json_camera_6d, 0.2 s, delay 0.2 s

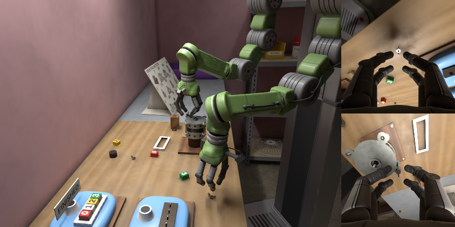R 77 -7 1127, 3 88 48, -88 -20 43, 26, tips 18 -21 146, 18 22 146, -18 21 147, -18 -20 146. L 126 212 805, -4 90 43, -64 31 -71, 20, tips 18 18 147, 18 -18 147, -18 -18 146, -18 18 146. Base. Camera 563, -4 -93 -37
{"right": {"position": [0.077, -0.007, 1.127], "rotation": [-0.470, 0.437, -0.767, -0.882, -0.202, 0.425], "gripper": 0.026, "thumb": [0.018, -0.021, 0.146], "index": [0.018, 0.022, 0.146], "middle": [-0.018, 0.021, 0.147], "ring": [-0.018, -0.020, 0.146]}, "left": {"position": [0.126, 0.212, 0.805], "rotation": [0.770, 0.305, -0.561, -0.637, 0.307, -0.707], "gripper": 0.020, "thumb": [0.018, 0.018, 0.147], "index": [0.018, -0.018, 0.147], "middle": [-0.018, -0.018, 0.146], "ring": [-0.018, 0.018, 0.146]}, "base": [0.000, 0.000, 0.000]}

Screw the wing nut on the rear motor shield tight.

{"right": {"position": [0.074, -0.008, 1.126], "rotation": [-0.063, 0.474, -0.879, -0.998, -0.040, 0.051], "gripper": 0.029, "thumb": [0.018, -0.023, 0.147], "index": [0.018, 0.021, 0.146], "middle": [-0.018, 0.020, 0.146], "ring": [-0.018, -0.020, 0.146]}, "left": {"position": [0.126, 0.212, 0.805], "rotation": [0.770, 0.305, -0.561, -0.637, 0.306, -0.707], "gripper": 0.020, "thumb": [0.018, 0.018, 0.147], "index": [0.018, -0.018, 0.147], "middle": [-0.018, -0.018, 0.146], "ring": [-0.018, 0.018, 0.146]}, "base": [0.000, 0.000, 0.000]}
